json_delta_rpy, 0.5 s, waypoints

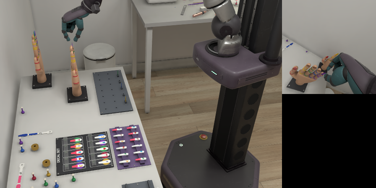R 620 -253 1017, 11 -7 -99, 93 -36 12, 4, tips 15 33 124, 16 61 125, 6 43 74, -10 40 66, -21 39 59. Base. Camera 922 966 1629, -37 -72 -58, -90 44 1

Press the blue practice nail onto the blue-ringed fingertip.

{"arm": {"position": {"x": -129.6, "y": 53.9, "z": -123.4}, "rotation": {"roll": 1.1, "pitch": -0.2, "yaw": 5.1}, "thumb": {"thumb_x": 0.0, "thumb_y": 0.1, "thumb_z": 0.0}, "index": {"index_x": 0.0, "index_y": 0.1, "index_z": 0.1}, "middle": {"middle_x": -0.4, "middle_y": 0.1, "middle_z": -0.4}, "ring": {"ring_x": 0.0, "ring_y": 0.1, "ring_z": 0.2}, "little": {"little_x": 0.3, "little_y": 0.0, "little_z": 0.0}}}
